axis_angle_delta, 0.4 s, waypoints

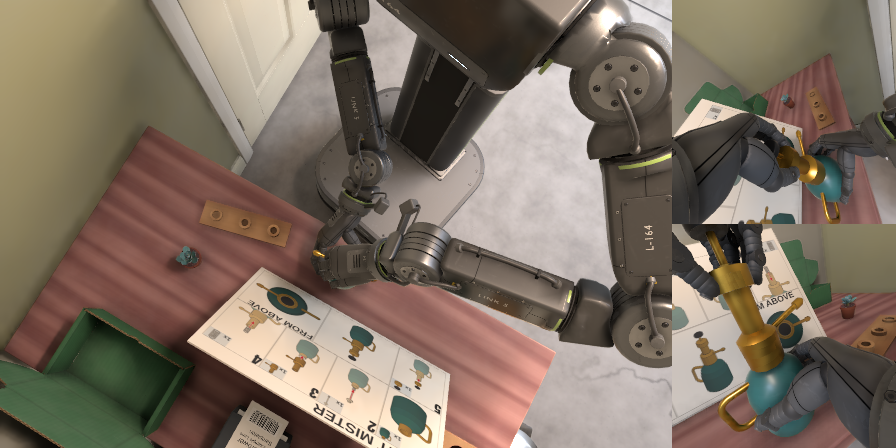R 396 106 42, 44 72 -54, 85 -52 0, 68, tips 14 -4 105, 19 77 106, 5 78 106, -9 77 102, -24 76 92. L 391 109 168, 2 0 -100, -69 72 -2, 24, tips 13 -24 104, 18 -60 105, 3 -61 105, -10 -55 102, -23 -57 92. Base. Camera 471 153 1106, -12 -11 -99, -67 74 0

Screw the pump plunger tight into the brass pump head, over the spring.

right position: 0.1 -0.1 -0.4; rotation: 0.51 0.86 -0.07 0.3; gripper: 5.3; thumb: -0.4 4.5 -0.4; index: -0.2 -2.6 -0.2; middle: -0.1 -1.3 -0.1; ring: 0.0 -0.7 0.0; little: 0.0 0.0 0.0
left position: 0.3 0.1 0.0; rotation: 0.01 -0.01 -1.00 35.7; gripper: 1.0; thumb: 0.2 -1.9 -0.6; index: -0.1 1.2 -0.3; middle: 0.1 0.8 -0.2; little: 0.0 0.0 0.0
